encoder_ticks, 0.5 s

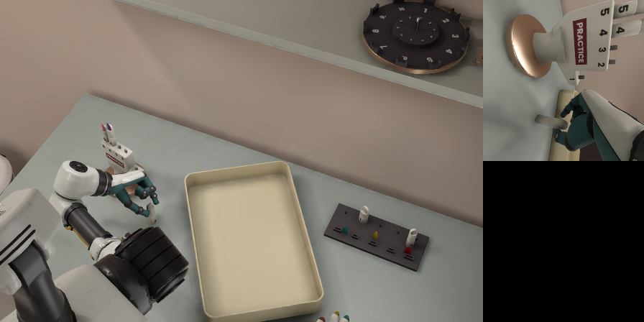R joints 24 8 60 -43 -104 50, 384 -430 885, -66 -19 -73, 29 -96 -2, 14, tips 15 26 124, 15 68 126, 7 44 70, -10 41 61, -22 40 55. Torso joints 446. Base. Camera -495 101 2290, 45 -44 -78, -71 -71 -1
2321,2143,2734,1560,868,2611,14,15,26,124,15,68,126,7,44,70,-10,41,61,-22,40,55,446,0,0,2048

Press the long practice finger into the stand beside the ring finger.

2196,2159,2960,1619,954,2556,20,15,22,124,15,71,125,7,43,72,-10,40,66,-21,38,59,446,0,0,2048
